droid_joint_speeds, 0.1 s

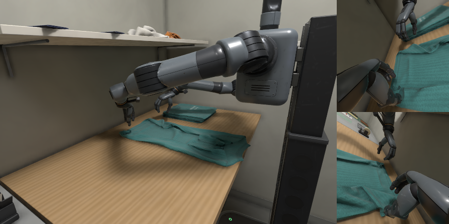R joints 22 38 -25 100 57 -53 -17, 621 -145 890, 14 16 -98, 67 71 22, 45, tips 17 16 124, 26 77 125, 6 77 124, -15 78 121. L joints 64 47 -71 77 97 -41 -26, 678 108 894, 2 -5 -100, -52 85 -5, 44, tips 17 -16 123, 26 -77 125, 6 -77 124, -15 -77 121. Torso joints 689. Base. Camera -6 833 1251, 49 -82 -31, -86 -51 -3

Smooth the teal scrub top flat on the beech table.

[0.09, 0.01, -0.01, -0.29, 0.57, 0.00, -0.74, 0.54, 0.000, 0.000, 0.000, 0.000, 0.000, 0.000, 0.000, 0.000, 0.000, 0.000, 0.000, 0.000, 0.02, -0.54, 0.26, -0.91, 0.42, -0.54, -1.18, 0.54, 0.000, 0.000, 0.000, 0.000, 0.000, 0.000, 0.000, 0.000, 0.000, 0.000, 0.000, 0.000, 0.002, 0.000, 0.000, 0.00]
